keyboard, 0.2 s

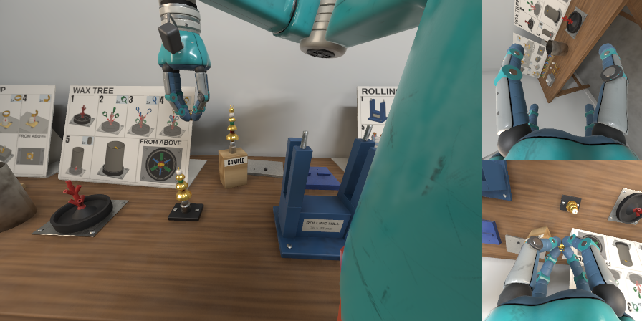R -96 63 334, -2 100 1, -78 -2 62, 7, tips 0 -11 122, 10 0 123, 0 10 123, -10 0 123. L -393 -33 -95, -16 57 80, 92 38 -8, 126, tips 0 73 123, 73 0 123, 0 -73 123, -73 0 123. Base. Head -53 26. Camera 289, 0 44 90, 100 0 0

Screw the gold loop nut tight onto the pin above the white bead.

R> a18 f28 s15 k1 q3 l1 x7 index 0 -1 0 middle 0 1 1 ring 0 -1 0
